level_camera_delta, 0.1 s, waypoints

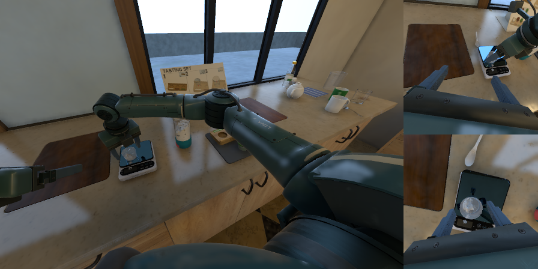R -286 371 372, -17 97 18, 65 -2 76, 72. L -383 289 220, -3 64 77, 100 0 4, 100. Base. Camera 441, 0 62 79, 100 0 0

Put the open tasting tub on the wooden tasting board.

R500500500500500500493 L500500500501500500500 B500500500
